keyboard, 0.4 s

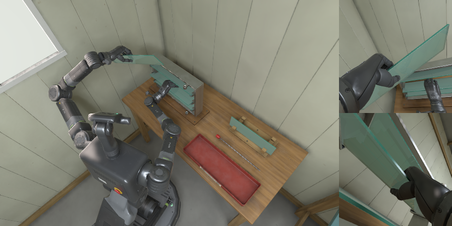R -71 1090 965, 82 36 45, 22 -92 33, 0, tips 16 37 124, 20 53 125, 5 52 124, -12 50 121, -28 51 110. L -306 806 930, 55 81 19, -44 48 -76, 0, tips 14 -38 124, 19 -53 125, 3 -51 126, -13 -49 120, -27 -48 109. Base. Camera 1260, -9 83 55, 99 10 0

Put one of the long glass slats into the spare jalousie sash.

R> d17 f7 w15 middle 0 -1 -1
